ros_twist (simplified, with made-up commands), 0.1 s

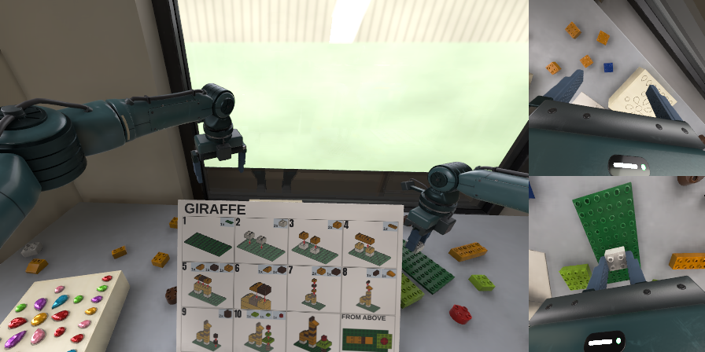R 537 -387 802, 0 -1 -100, 49 -87 1, 30. L 637 148 950, 19 10 -98, 50 -87 1, 110. Base. Camera 119 4 1255, 85 4 -52, 4 -100 0

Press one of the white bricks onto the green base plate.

right_twist: {linear: {x: -0.007, y: 0.005, z: -0.088}, angular: {x: 0.00, y: 0.00, z: 0.00}}
right_gripper: {position: 0.000}
left_twist: {linear: {x: 0.000, y: 0.000, z: 0.000}, angular: {x: 0.00, y: 0.00, z: 0.00}}
left_gripper: {position: 0.110}
cmd_vel: {linear: {x: 0.000, y: 0.000}, angular: {z: 0.00}}
